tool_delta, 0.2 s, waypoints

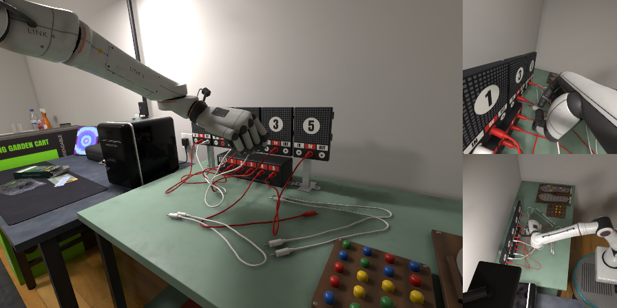R 62 186 640, 46 86 22, 77 -26 -58, 0, tips 24 53 154, 26 78 157, 9 64 89, -14 61 80, -31 60 72. Base. Camera 1097, -2 28 96, 100 6 0

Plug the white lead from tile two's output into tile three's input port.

R522496520500501500500t501508497i501493496m500500500r500500500l501500500 B500500500
